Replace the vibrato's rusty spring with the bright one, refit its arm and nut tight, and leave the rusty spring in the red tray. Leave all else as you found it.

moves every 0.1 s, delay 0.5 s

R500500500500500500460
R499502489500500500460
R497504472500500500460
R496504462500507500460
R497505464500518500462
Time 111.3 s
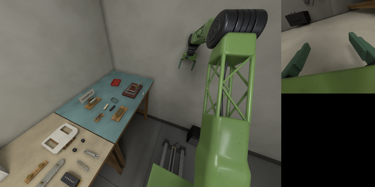C541 R608605461500600500409500541104e583513352

R500507469500527500500
R501506472500533500500
R502506474500535500500
R503506476499536500500
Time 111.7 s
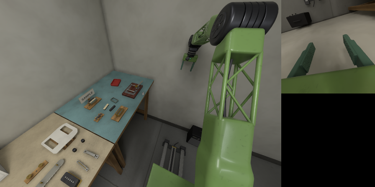C541 R607607452500600500411500545064e582507345

R505507476499536501500
R506508477500536500500
R507507476500536500500
R508508477500536500500
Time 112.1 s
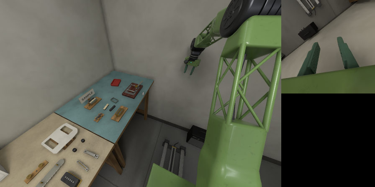C541 R608610439500600501441500581036e582500336

R510509478500536500500
R510509478500536500500
R512509479500536500500
R514510481500536500500
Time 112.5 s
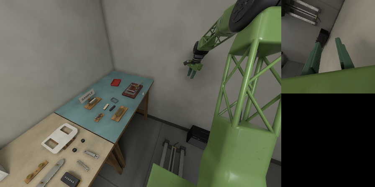C541 R610613428500600500492500600036e583496330

R514510482500536500500
R515510482499536500500
R515509485499536500500
R513509487500536500500
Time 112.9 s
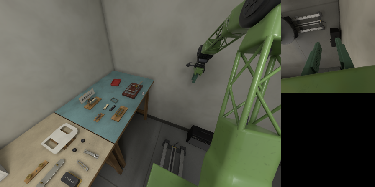C541 R615617419500600500545500589036e585493325

R509506491500526500500
R504502496500511500500
hold
R500500500500500500500
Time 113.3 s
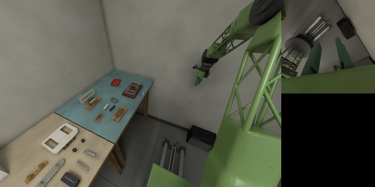C541 R621621411500600500585500553036e588492322

hold
B505500500
B517500500
B532500500
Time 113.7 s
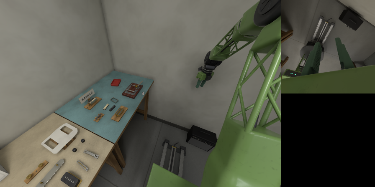C541 R624623409500600500595500531036e590492322

B543501501
B546501501
B542500500
B530500500
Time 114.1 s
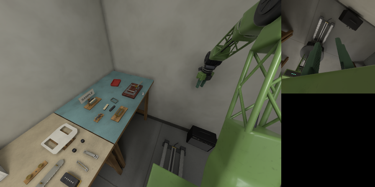C541 R624623409500600500595500531036e590492322

B514500501
B502500505
B498500514
B498500527
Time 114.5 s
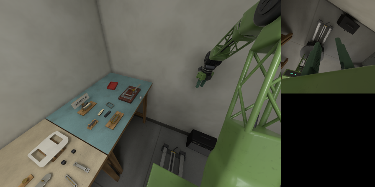C541 R624623409500600500595500531036e590492322

B500500539
B500500549
B501500558
B500500565
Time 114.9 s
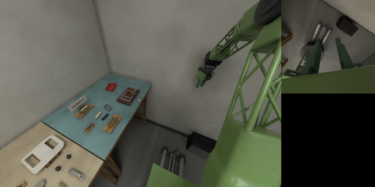C541 R624623409500600500595500531036e590492322

B500500571
B500500575
B500500577
B500500576
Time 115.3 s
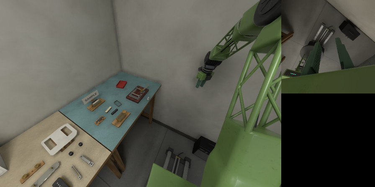C541 R624623409500600500595500531036e590492322

B500500574
B500500570
B500500564
B500500556
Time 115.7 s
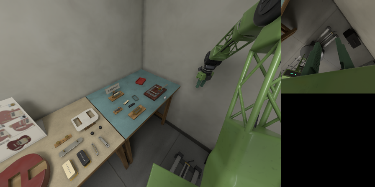C541 R624623409500600500595500531036e590492322

B500500547
B500500536
B500500524
B500500512
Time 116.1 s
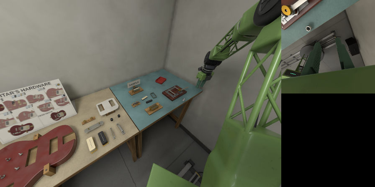C541 R624623409500600500595500531036e590492322

hold
hold
hold
hold
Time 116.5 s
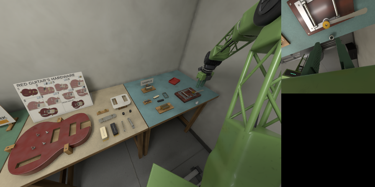C541 R624623409500600500595500531036e590492322

R502514505
R504527511
R505532513
R504528510
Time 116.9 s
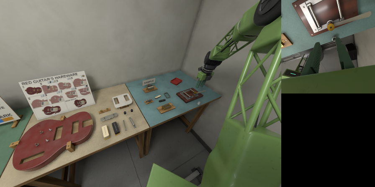C541 R624623409500600500595500531036e590492322

R503527506
R501526503
R500518500
R500512500
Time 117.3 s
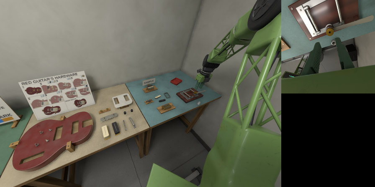C541 R625632412500600500595500531036e592497328

R500506500
hold
hold
hold
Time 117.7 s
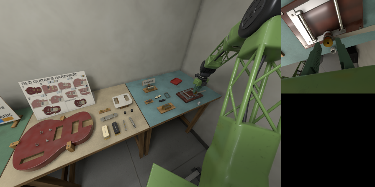C541 R626643414500600500595500531036e595502334

R500500500500500500464
hold
hold
hold
R500500500
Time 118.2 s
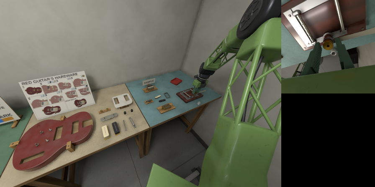C541 R626644414500600500595500531036e595502335

hold
R500500500500497500500
R500500500500484500500
R500500500500469500500
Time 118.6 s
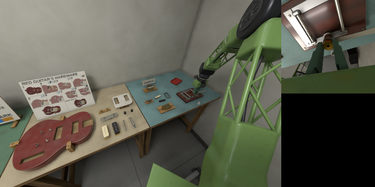C541 R626644414500600500595500531024e595502335

R500500500500462500500
R500500500500461500500
R500500500500462500500
R500500500500462500500
R501500500500461500500
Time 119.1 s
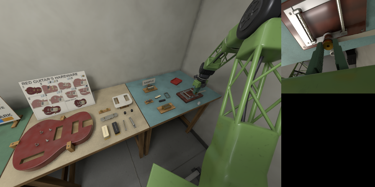C541 R626644414500600500589500546024e595502335

R501500500500461500500
R501500500500462500500
R500500501500462500500
R500500501500462500500
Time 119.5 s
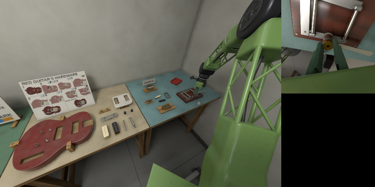C541 R626644414500600500549500587024e595502335

R501500501500462500500
R501500501500462500500
R501500501500462500500
R501500501500462500500
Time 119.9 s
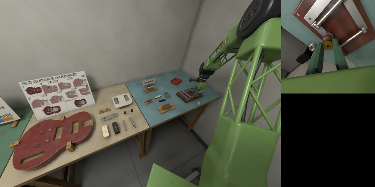C541 R626644414500600500493500600023e595502335

R500500501501462500500
R500500501501462500500
R500500501500462500500
R500500501500462500500
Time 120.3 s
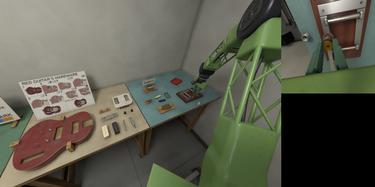C541 R626644414500600500440500580023e595502335

R500500501500462500500
R500500501500462500500
R500500501500462500500
R500500501500462500500
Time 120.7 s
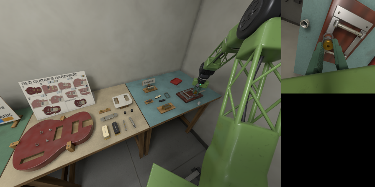C541 R626644414500600500406500534023e595502335

R500500501500462500500
R500500501500462500500
R499500501500462500500
R499500501500462501500
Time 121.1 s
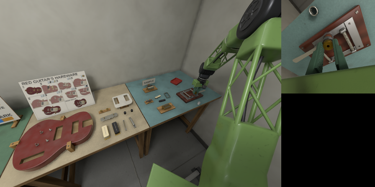C541 R626644414500600500403500477023e595502335

R499500501500462501500
R499500501500462500500
R499500501500462500500
R499500501500462500500
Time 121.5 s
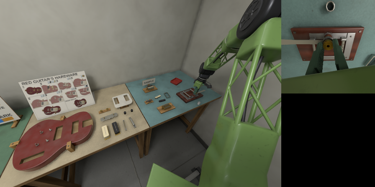C541 R626644414500600500431500427023e595502335

R499500501500462500500
R499500501500462500500
R499500500500464500500
R499500500500478501500
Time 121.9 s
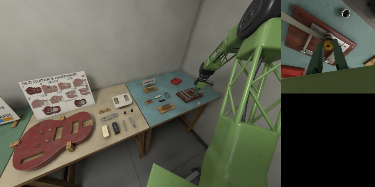C541 R626644414500600500482500402023e595502335

R499500500500492501500
hold
hold
R499500500500501500510
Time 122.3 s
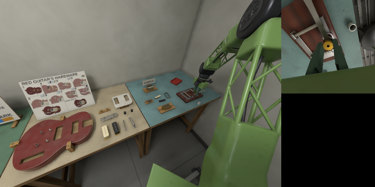C541 R626644414500600500538500408023e595502335

R499500500500501500509
hold
hold
R500500500500503500500
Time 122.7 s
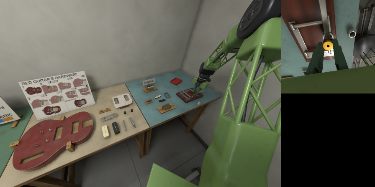C541 R626644414500600500551500414023e595502335

R500500500500516500500
R500500500500530500500
R500500500500537500500
R500500500500538500500
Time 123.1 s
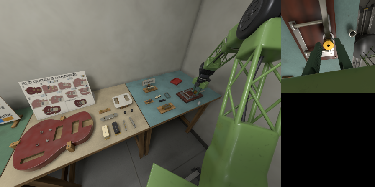C541 R626644414500600500550500413034e595502335

R500501500500538500500
R500501500500538500500
R500500500500538500500
R500500500500538500500
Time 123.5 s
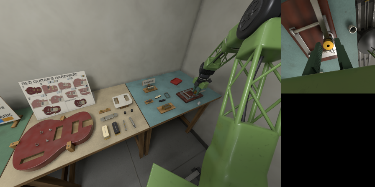C541 R626644414500600500521500402033e595502335

R500500500500538500500
R500500500500538500500
R500500500500538500500
R500500500500538500500
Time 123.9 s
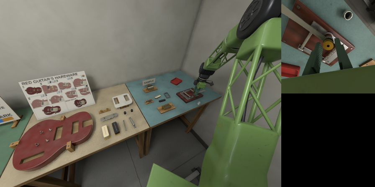C541 R626644414500600500464500407033e595502335

R500500500500538500500
R500500500500538500500
R500500500500538500500
R500500500500538500500
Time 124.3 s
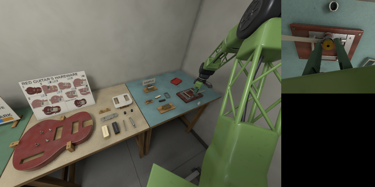C541 R626644414500600500419500441033e595502335

R500500500500538500500
R500500500500538500500
R500500500500538500500
R500500500500538500500
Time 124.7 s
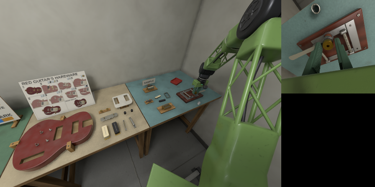C541 R626644414500600500400500495033e595502335

R500500500500538500500
R500500500500538500500
R500500500500538500500
R500501500500538500500
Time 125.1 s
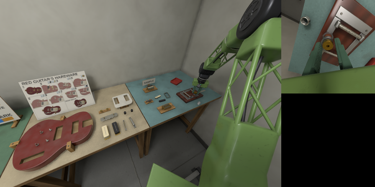C541 R626644414500600500414500551033e595502335

R500500500500538500500
R500500500500538500500
R500500500500538500500
R500500500500538500500
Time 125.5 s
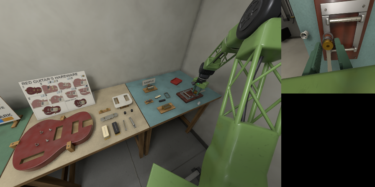C541 R626644414500600500456500590033e595502335

R500500500500538500500
R500500500500538500500
R500500500500538500500
R500500500500537500500
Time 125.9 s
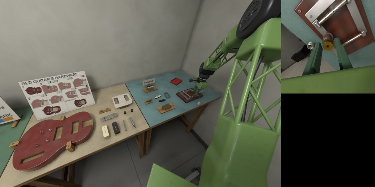C541 R626644414500600500512500599033e595502335

R500500500500537500500
R500500500500535500500
R500500500500522500500
R500500500500508500500
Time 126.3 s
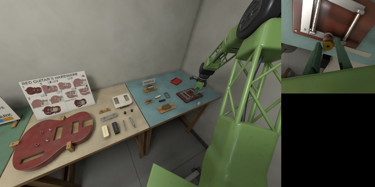C541 R626644414500600500565500576033e595502335

hold
hold
R500500500500500500468
hold
